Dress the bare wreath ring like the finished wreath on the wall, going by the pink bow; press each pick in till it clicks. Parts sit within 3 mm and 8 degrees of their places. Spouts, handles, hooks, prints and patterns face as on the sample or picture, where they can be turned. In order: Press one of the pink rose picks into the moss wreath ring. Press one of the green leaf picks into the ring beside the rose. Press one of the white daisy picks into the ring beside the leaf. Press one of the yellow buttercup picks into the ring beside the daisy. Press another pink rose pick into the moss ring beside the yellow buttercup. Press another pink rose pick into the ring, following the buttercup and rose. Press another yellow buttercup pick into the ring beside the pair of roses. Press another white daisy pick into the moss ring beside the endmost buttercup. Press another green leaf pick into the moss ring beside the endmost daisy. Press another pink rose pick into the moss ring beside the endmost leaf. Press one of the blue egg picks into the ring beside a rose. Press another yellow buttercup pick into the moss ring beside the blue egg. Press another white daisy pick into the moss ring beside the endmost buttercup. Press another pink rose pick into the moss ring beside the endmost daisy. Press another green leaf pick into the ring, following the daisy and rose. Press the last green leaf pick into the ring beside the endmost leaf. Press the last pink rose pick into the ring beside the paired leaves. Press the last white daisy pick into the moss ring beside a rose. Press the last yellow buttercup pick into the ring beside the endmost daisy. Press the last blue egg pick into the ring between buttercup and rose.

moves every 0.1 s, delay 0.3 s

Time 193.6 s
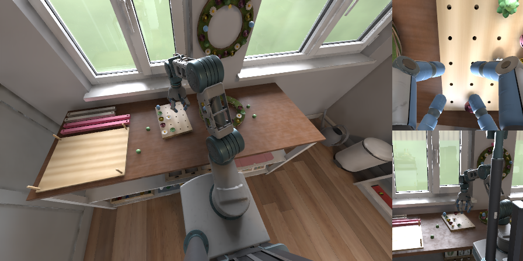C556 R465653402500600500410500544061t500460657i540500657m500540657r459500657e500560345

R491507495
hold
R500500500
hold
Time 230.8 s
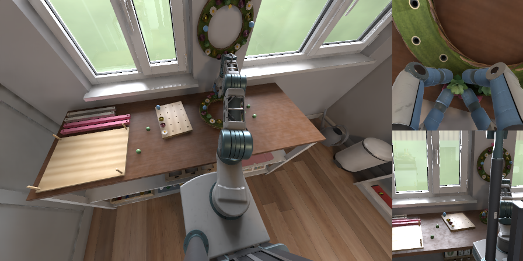C556 R544666451499600508403498523026t500477656i523500656m500522657r477500656e539591374

R499486499t500497500i503500500m500503500r497500500
R495474497t500495500i505500500m500504500r495500500
R489469492t500485500i515500500m500517499r485500500
R476476482499501500500t500487501i514500501m500516500
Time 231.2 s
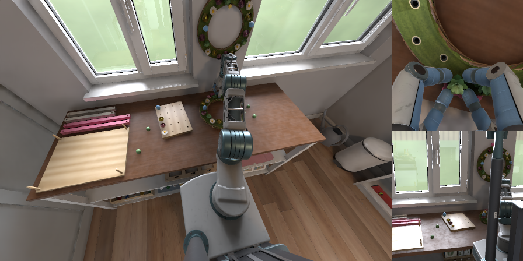C556 R544664451499600508403498523032t500474657i526500657m500525658r475500657e539591374

R465484473498503500500m500512500r489500501
R458491468498503500500
R456497467499503500500
R457500467499503500500t500499500
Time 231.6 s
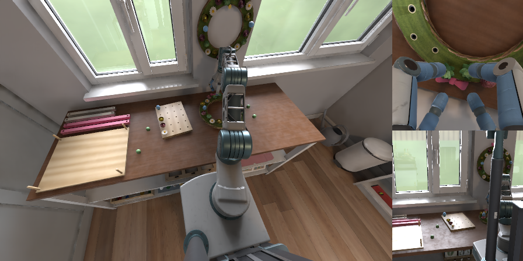C556 R535653444500600508403498525059t500461657i539500657m500539657r462500657e534577368

R456500466498503500500
R457500466498503500500
R456500467498502500500
R456500468498502501500
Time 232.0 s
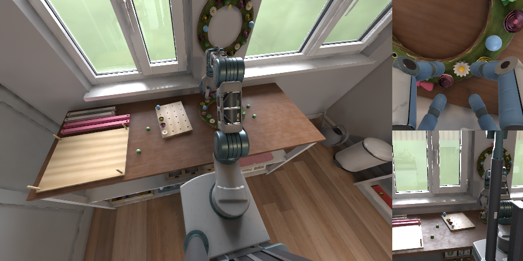C556 R516652430500600507405498530062t500460657i540500657m500540657r460500658e524565358

R456501468498503501500
R457500467499503500500
R456500467499503500500
R456500467498503500500
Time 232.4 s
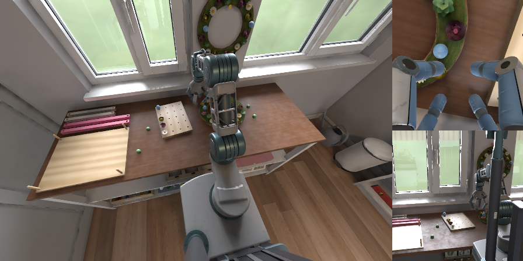C556 R499653418499600505406498533062t500460657i540500658m500540657r460500658e517560351

R457500467498503500500
R457500467499502501500
R456500467499502501500
R456500468498503500500
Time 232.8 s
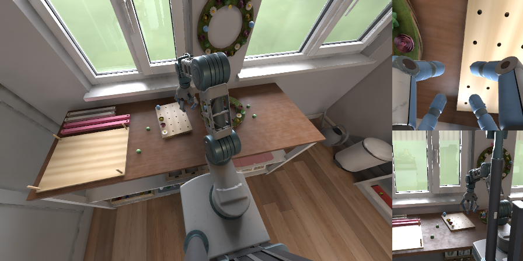C556 R478653402500600504407499538062t500460657i540500658m500540657r460500658e506556341

R456500468498503500500
R457502468499502500500
R459504469499502501500
R469507476499502501500
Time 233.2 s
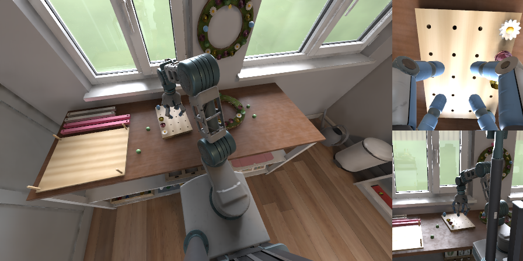C556 R459653389500600502409499542062t500460657i540500658m500540657r460500658e496555335

R481509486
R492507494
R497503498500500500500
R500500500
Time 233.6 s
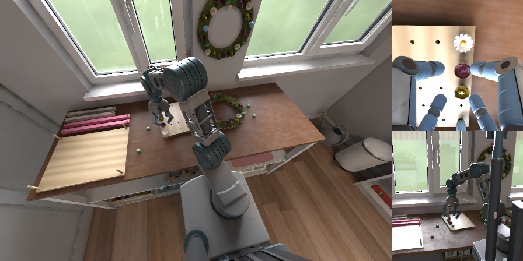C556 R446655379499600501410499544062t500460657i540500658m500540657r460500658e489555332

hold
R501502501t500504500i495500500m500495500r505500500
R500512500
R500523500t500504500i495500500r506500500
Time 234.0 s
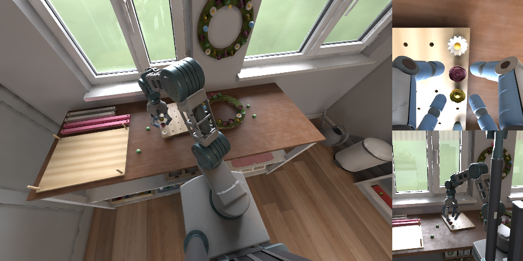C556 R445656378499600501410499544062t500460657i540500658m500540657r460500658e488555332

R500525500t500504500i495500500m500495500r505500500
R501520500t500504500i495500500m500496500r505500500
R501511500t500504500i495500500m500496500r505500500
R500505500t500504500i495500500m500496500r505500500
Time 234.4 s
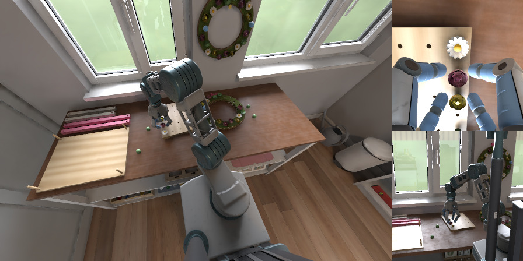C556 R445663378499600501410499544053t500464657i535500657m500536657r465500658e487557333

Rt500504500i495500500m500496500r505500500
Rt500504500i495500500m500496500r505500500
Rt500504500i495500500m500496500r505500500
Rt500504500i495500500m500496500r505500500
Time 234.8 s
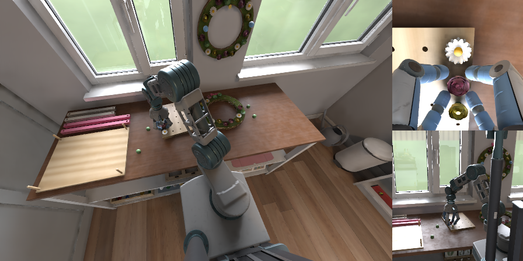C556 R445667378499600501410499544043t500469657i529500657m500531657r471500658e485559335

Rt500504500i495500500m500496500r506500500
Rt500504500i500500499m500496500r501500499
Rt500504500i500500499m500495500r500500499
Rt500503499i492500497m500494498r509500497
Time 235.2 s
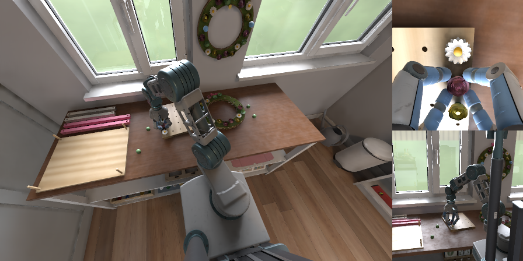C556 R445667378499600501410499544032t500475657i525500658m500526657r476500659e485559335

Rt500511495i477500490m500481491r523500490
Rt500519489i466500481m500470482r534500481
Rt500522488i464500478m500466479r537500477
Rt500521488
hold
Rt500520489
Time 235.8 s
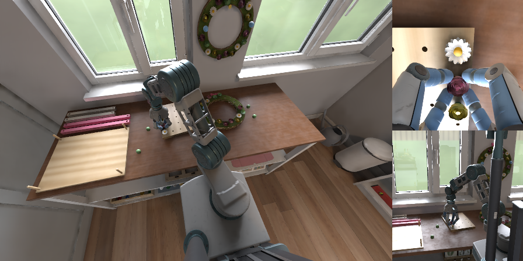C556 R445667378499600501410499544027t500478656i523500657m500523657r478500658e485559335

R500498500m500467479
R500489500
R501478500
R505468503500501500500
R511464507500503500500
R523467514499505500500
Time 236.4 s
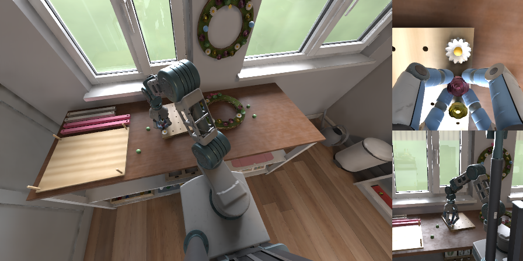C556 R445664378499600501410499544027t500478656i523500657m500523657r478500658e486557334

R534474521499507500500
R541485526500509500500
R543493527500509500500
R544498528500510499500
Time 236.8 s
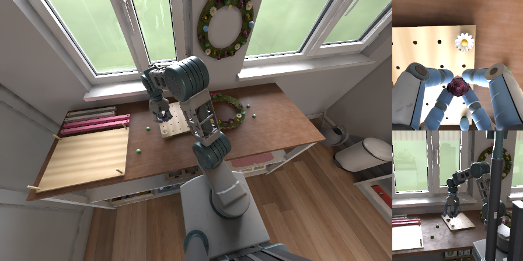C556 R450651381499600501412499548027t500478656i523500657m500523657r478500658e492554331

R544500529500510499500
R544501528500510500500
R545500527500510500500
R545500527500509500500
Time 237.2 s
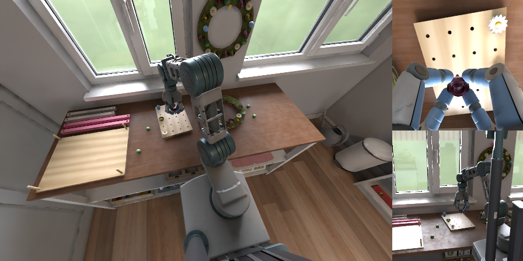C556 R470647394499600501421499561026t500478656i523500657m500523657r478500658e504553336

R544500528500509500500
R544500528500510500500
R545500528501510500500
R544500528501510499500
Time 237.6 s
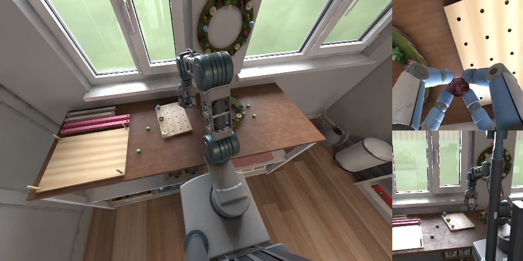C556 R489647405499600501430499571026t500478656i523500657m500523657r478500658e512555343

R544500528500509499500
R544500528500509500500
R545500528501510500500
R544500527501510500500
